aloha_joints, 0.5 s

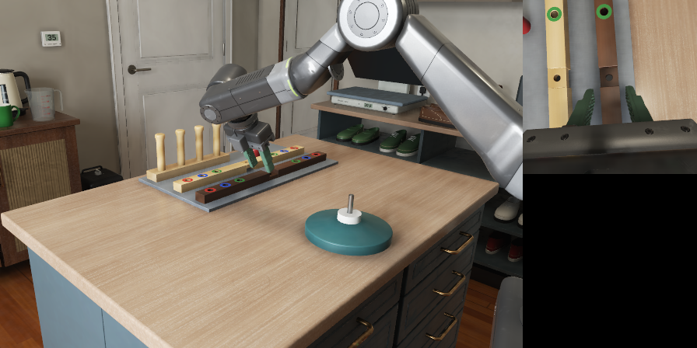R joints 4 62 49 -29 75 -72, 710 -204 51, -11 -46 -88, -97 23 0, 44. Torso joints 487. Base. Camera 205 718 397, 45 -83 -33, -87 -49 3
[0.076, 1.088, 0.860, -0.498, 1.312, -1.261, 0.40, 0.487, 0.000, 0.000, 0.000]

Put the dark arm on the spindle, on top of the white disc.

[0.076, 1.117, 0.880, -0.504, 1.269, -1.237, 0.40, 0.487, 0.000, 0.000, 0.000]
